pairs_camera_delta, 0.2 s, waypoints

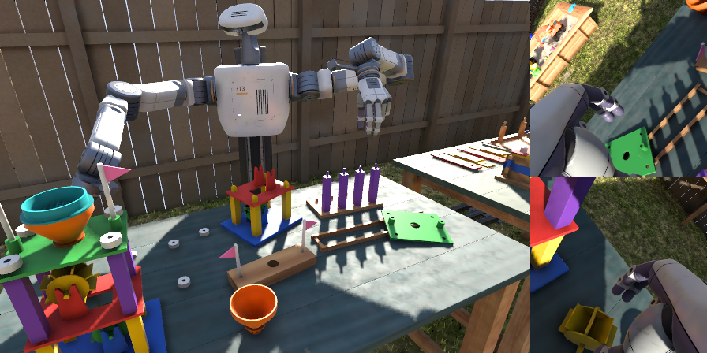R -428 179 681, 3 92 40, -72 30 -62, 61, tips 15 9 124, 24 85 125, 6 85 125, -10 40 66, -21 39 60. L 292 -142 877, 4 92 39, -5 -39 92, 73, tips 15 -3 125, 24 -90 126, 7 -91 126, -10 -40 66, -22 -39 60. Base. Camera 529, -4 -92 -40

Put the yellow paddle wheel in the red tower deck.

R: position x=+1 y=+8 z=+4 grip=-6 thumb thumb_x=+0 thumb_y=+5 thumb_z=+0 index index_x=+0 index_y=-5 index_z=+0 middle middle_x=+0 middle_y=-5 middle_z=+0 ring ring_x=+0 ring_y=+0 ring_z=+0 little little_x=+0 little_y=+0 little_z=+0 | L: rotation rx=+0.0 ry=-0.1 rz=-0.1 grip=-1 thumb thumb_x=+0 thumb_y=+0 thumb_z=+0 index index_x=+0 index_y=+0 index_z=+0 middle middle_x=+0 middle_y=+0 middle_z=+0 ring ring_x=+0 ring_y=+0 ring_z=+0 little little_x=+1 little_y=+0 little_z=+0 | base forward=+0 left=+0 turn_left=+0.0
